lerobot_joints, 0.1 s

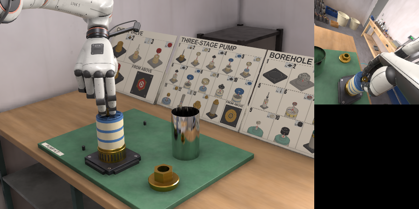R joints -23 33 73 -67 138 103, 567 133 188, -1 -1 -100, -68 -73 1, 16, tips 21 48 176, 34 85 178, 8 85 177, -15 61 79, -31 59 73. Torso joints 484. Base. Camera -61 -712 594, 65 67 -36, 71 -71 -4
{"j1.pos": -22.9, "j2.pos": 33.3, "j3.pos": 73.2, "j4.pos": -67.4, "j5.pos": 137.6, "j6.pos": 103.3, "grip.pos": 12, "thumb_x.pos": 20.6, "thumb_y.pos": 48.0, "thumb_z.pos": 176.1, "index_x.pos": 33.6, "index_y.pos": 85.5, "index_z.pos": 178.1, "middle_x.pos": 8.2, "middle_y.pos": 85.5, "middle_z.pos": 177.4, "ring_x.pos": -14.7, "ring_y.pos": 61.3, "ring_z.pos": 79.5, "little_x.pos": -31.2, "little_y.pos": 59.4, "little_z.pos": 72.5, "t1.pos": 484.4, "forward.pos": 0.0, "left.pos": 0.0, "turn_left.pos": 0.0}

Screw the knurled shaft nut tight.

{"j1.pos": -22.9, "j2.pos": 33.4, "j3.pos": 73.1, "j4.pos": -67.6, "j5.pos": 137.7, "j6.pos": 102.9, "grip.pos": 1, "thumb_x.pos": 23.1, "thumb_y.pos": 58.8, "thumb_z.pos": 173.1, "index_x.pos": 32.3, "index_y.pos": 78.9, "index_z.pos": 175.9, "middle_x.pos": 8.2, "middle_y.pos": 80.9, "middle_z.pos": 175.6, "ring_x.pos": -15.1, "ring_y.pos": 61.8, "ring_z.pos": 79.0, "little_x.pos": -30.5, "little_y.pos": 59.3, "little_z.pos": 72.6, "t1.pos": 484.4, "forward.pos": 0.1, "left.pos": 0.0, "turn_left.pos": 0.0}
